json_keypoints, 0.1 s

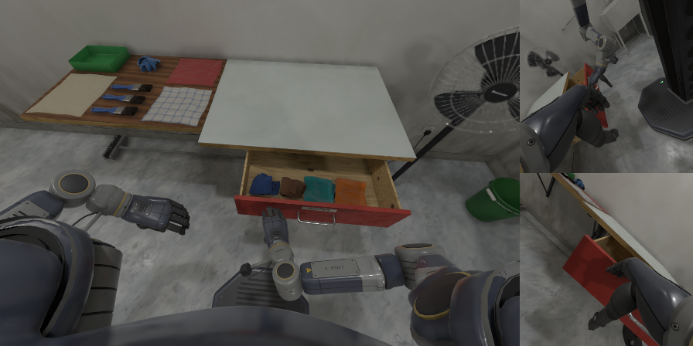R 314 -3 745, 34 7 -94, 91 21 34, 96, tips 15 -12 123, 21 102 125, 4 106 125, -13 107 122, -28 104 102. L 241 266 892, 0 -14 -99, 0 99 -14, 46, tips 15 -16 124, 21 -77 125, 4 -77 125, -13 -78 122, -27 -79 110. Base. Head 5 57. Camera 102 7 1432, 54 5 -84, 9 -100 0
{"right": {"points": [274.0, -12.2, 858.1, 261.5, -15.9, 725.5, 367.5, 9.0, 765.5], "thumb": [14.9, -12.3, 123.0], "index": [20.9, 102.3, 125.3], "middle": [3.7, 106.4, 124.9], "ring": [-12.7, 106.5, 122.0], "little": [-28.1, 104.2, 102.3]}, "left": {"points": [241.1, 282.6, 1010.6, 241.0, 298.5, 887.1, 241.1, 233.1, 896.4], "thumb": [15.2, -16.2, 124.3], "index": [20.9, -77.1, 125.4], "middle": [4.2, -77.3, 125.2], "ring": [-12.6, -77.8, 121.5], "little": [-27.2, -79.3, 109.5]}, "base": [0.0, 0.0, 0.000], "head": [0.086, 0.994]}

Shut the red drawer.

{"right": {"points": [267.7, -3.8, 836.8, 267.4, -3.6, 703.6, 371.1, 10.2, 753.8], "thumb": [14.7, -11.9, 122.6], "index": [21.0, 105.7, 124.0], "middle": [3.8, 106.4, 124.6], "ring": [-12.6, 106.7, 121.9], "little": [-28.1, 103.7, 102.5]}, "left": {"points": [240.9, 282.6, 1010.7, 240.7, 298.5, 887.3, 240.8, 233.1, 896.5], "thumb": [15.4, -16.0, 124.3], "index": [20.9, -77.2, 125.4], "middle": [4.3, -77.3, 125.2], "ring": [-12.6, -77.9, 121.6], "little": [-27.3, -79.4, 109.5]}, "base": [0.1, 0.0, 0.000]}
